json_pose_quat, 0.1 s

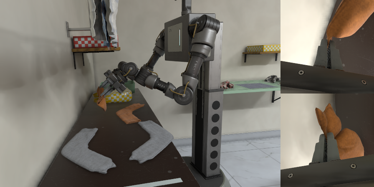R 613 -122 943, 79 3 -61, -61 -6 -79, 3. L 622 138 943, 76 -11 -64, -65 -1 -76, 3. Base. Camera 693 1207 1162, -25 -95 -20, -96 26 -4
{"right": {"position": [0.613, -0.122, 0.943], "rotation": [0.312, -0.659, 0.610, -0.309], "gripper": 0.003}, "left": {"position": [0.622, 0.138, 0.943], "rotation": [0.261, -0.629, 0.652, -0.334], "gripper": 0.003}, "base": [0.000, 0.000, 0.000]}

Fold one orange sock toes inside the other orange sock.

{"right": {"position": [0.601, -0.114, 0.947], "rotation": [0.306, -0.657, 0.621, -0.300]}, "left": {"position": [0.617, 0.146, 0.945], "rotation": [0.260, -0.624, 0.662, -0.324], "gripper": 0.004}}
